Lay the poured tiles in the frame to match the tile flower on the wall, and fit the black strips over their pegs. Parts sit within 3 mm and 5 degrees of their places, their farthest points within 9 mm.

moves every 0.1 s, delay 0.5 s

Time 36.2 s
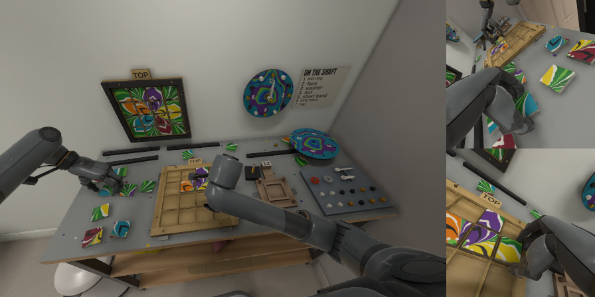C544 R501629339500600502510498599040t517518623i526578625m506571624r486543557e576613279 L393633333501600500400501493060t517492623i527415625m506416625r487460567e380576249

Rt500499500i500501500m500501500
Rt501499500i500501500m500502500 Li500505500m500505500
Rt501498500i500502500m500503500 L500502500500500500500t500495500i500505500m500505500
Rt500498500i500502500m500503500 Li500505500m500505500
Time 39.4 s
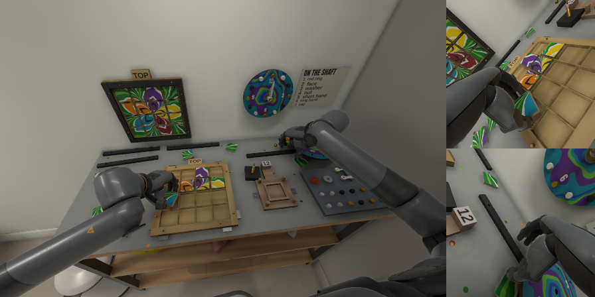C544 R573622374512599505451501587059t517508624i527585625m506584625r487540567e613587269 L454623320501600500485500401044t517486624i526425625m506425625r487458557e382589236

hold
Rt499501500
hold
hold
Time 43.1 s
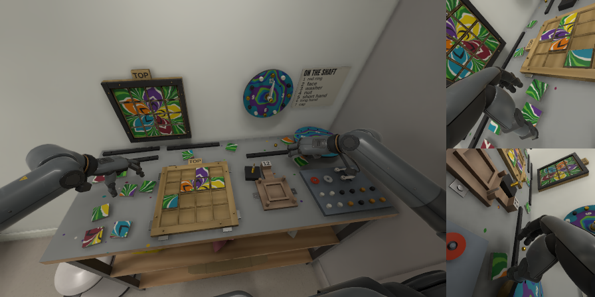C544 R581622364505585553402494519059t517509624i527585625m506584625r487540567e619584251 L412622334499600500441500419085t517504624i528403625m506403625r487460567e373569230

R508508498506487502500 L462502513500519500500
R506507499505489502500 L462503513500519501500
R504506500504492501500 L463504512500518501500
R502504500503495500500 L472506509500514501500
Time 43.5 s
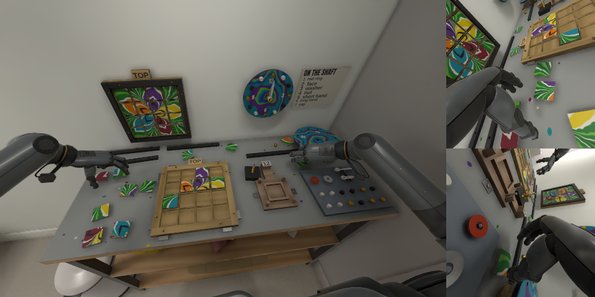C544 R583625362491578562400492495059t517509624i527585625m506584625r487540567e617589249 L395622339500600500420500440085t517504624i528403625m506403625r487460567e375571239

R501502501501497500500 L482506505500508501500
R501501500 L491504502500504501500
R501500499500499500500 L497501500
hold
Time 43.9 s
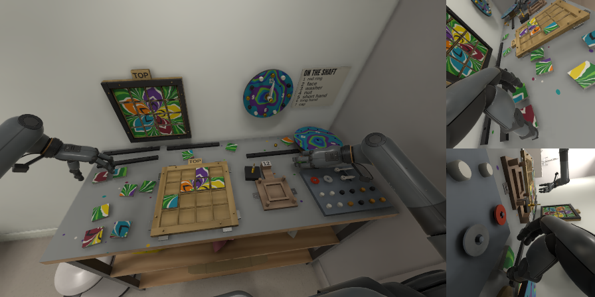C544 R586628361478572565403491478059t517509624i527585625m506584625r487540567e614593250 L379624345500600500406500465085t517504624i528403625m506402625r487460567e382572257

hold
hold
hold
R500504505 L500508500
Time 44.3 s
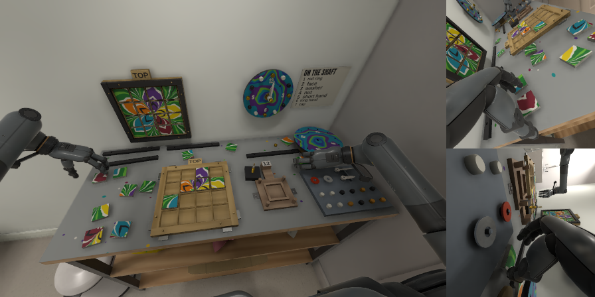C544 R586629361476572565404491475059t517509624i527585625m506584625r487540567e614593252 L374625346500600500404500473085t517504624i528403625m506402625r487460567e386570264

R500507508501501500500 L500515501
R500509509e498501508 L500516501
R501508509 L500513501
R501506506 L500510500
R500504503 L500507500501500500500
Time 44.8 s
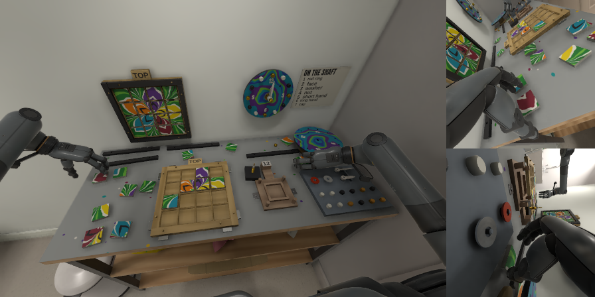C544 R586629361476572565404491475059t517509624i527585625m506584625r487540567e614593252 L374625346500600500404500473085t517504624i528403625m506402625r487460567e386570264

R500503502
Rt500499500 L500502500
Rt501499500 Lm500501500
hold
